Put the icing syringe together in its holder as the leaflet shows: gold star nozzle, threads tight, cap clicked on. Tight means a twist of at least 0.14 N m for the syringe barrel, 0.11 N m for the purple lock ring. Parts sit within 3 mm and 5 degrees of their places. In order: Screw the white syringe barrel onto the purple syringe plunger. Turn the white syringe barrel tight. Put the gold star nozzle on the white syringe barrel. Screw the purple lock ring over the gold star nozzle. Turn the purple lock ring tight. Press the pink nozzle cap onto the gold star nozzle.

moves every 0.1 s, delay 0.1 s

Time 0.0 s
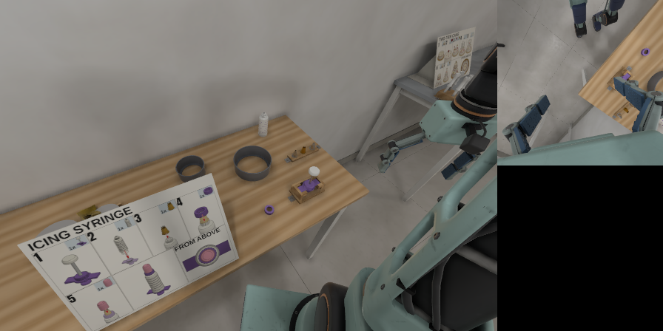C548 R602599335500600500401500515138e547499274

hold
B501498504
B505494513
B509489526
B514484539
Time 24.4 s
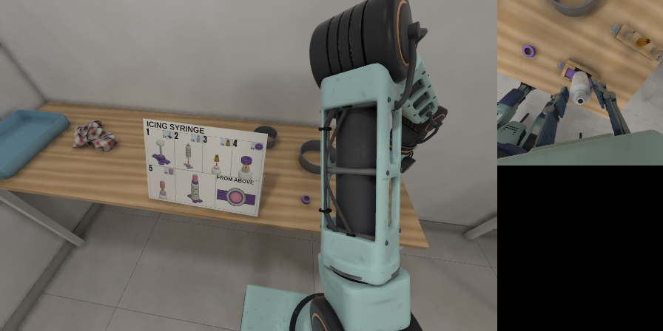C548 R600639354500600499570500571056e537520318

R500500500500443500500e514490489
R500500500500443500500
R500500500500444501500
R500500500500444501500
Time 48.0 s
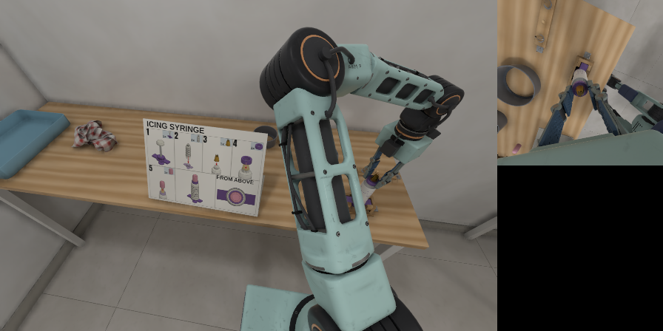C548 R600628354500600500546500411033e519534328

hold
hold
R500500500500495500500
R500500500500475500500
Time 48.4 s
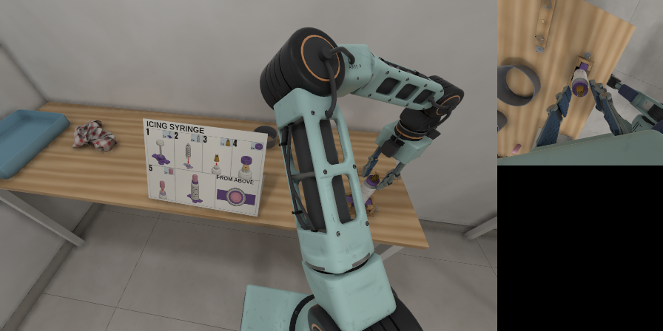C548 R600628354500600500546500411046e519534328

R500500500500454500500
R501499500500444500500
R500499500500441500500
R500499500500441500500e513482487
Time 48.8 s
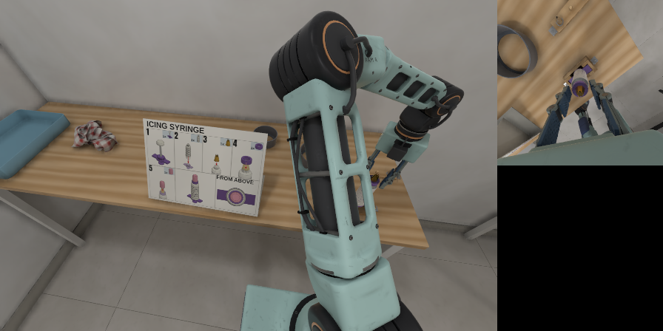C548 R600628354500600500587500451046e523528323

R500499499500442500500
R500500500500443500500
R500500500500441500500
R500500500500441500500
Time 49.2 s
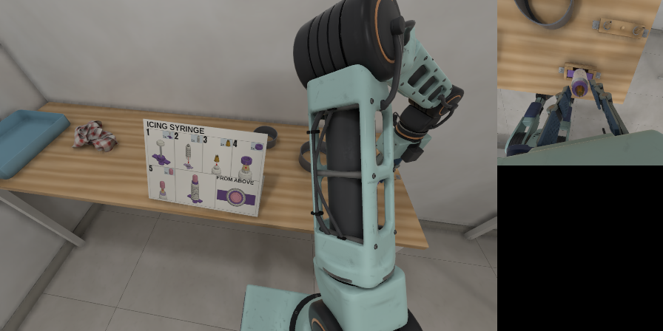C548 R600628354500600500589500545046e531519316

R500499500500442500500
R500499500500442501500
R500500500500442501500e514492489
R500500500500441500500
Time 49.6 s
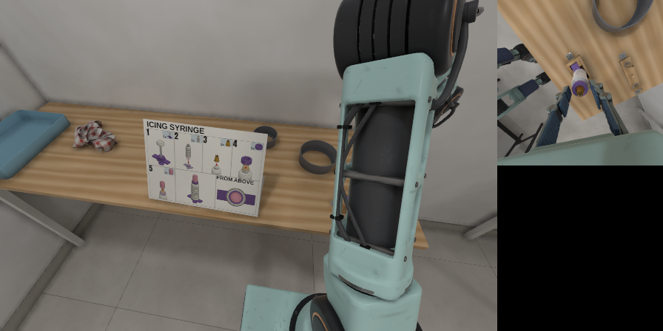C548 R600628354500600500533500595046e537514311

R499500500500442500500
R500500500500441500500
R500500500500441500500
R500500500500442501500
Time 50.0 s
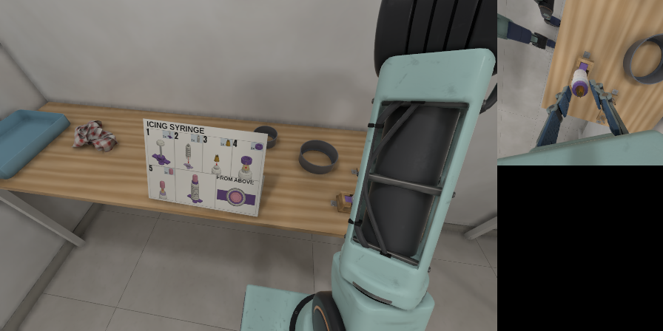C548 R600628354500600500439500579046e545511305

R500500500500442501500
R500500500500442500500
R500500500500441500500e509497493
R500500500500441500500
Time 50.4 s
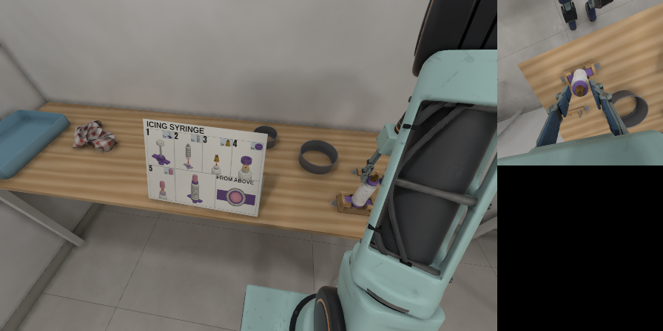C548 R600628354500600500400500503046e550509301

R500500500500441501500
R500499500500442501500
R500499500501443500500
R500500500501442500500
